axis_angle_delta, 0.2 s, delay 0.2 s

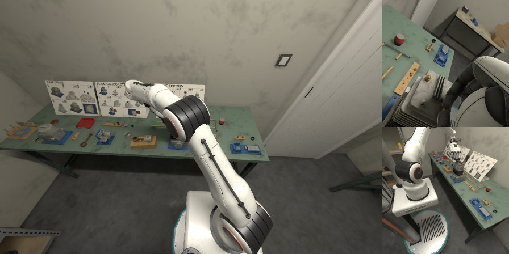R 550 307 1034, 0 -8 -100, -8 -99 8, 0, tips 26 52 154, 26 78 156, 9 63 91, -14 60 81, -31 59 74. Base. Head 3 49. Camera 18 162 1634, 65 3 -76, 5 -100 0

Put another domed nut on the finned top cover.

position: 0.3 0.4 -0.1; rotation: 0.13 -0.06 -0.99 38.6; gripper: 0.0; thumb: 0.2 1.0 -0.4; index: 0.1 -1.0 -0.5; middle: 0.0 0.1 -0.1; ring: -0.1 0.1 -0.2; little: 0.0 0.0 -0.1
base: 0.0 0.0 0.0
